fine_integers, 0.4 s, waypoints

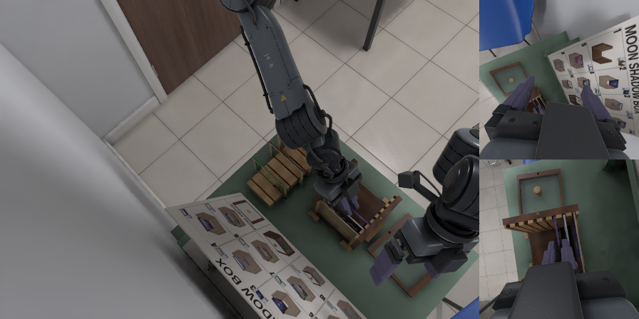R 386 210 107, 0 50 -86, 100 1 0, 14. L 476 362 351, 44 12 -89, 78 -55 31, 94. Base. Camera 668 272 1039, -18 -33 -93, -73 68 -10
38565,21030,10736,-19186,-19288,-5146,1362,47599,36224,35052,25817,14293,6903,9400,0,0,0

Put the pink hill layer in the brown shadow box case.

38676,21015,11620,-19237,-19271,-5171,896,47583,36161,35109,25824,14343,6758,9400,0,-7,0
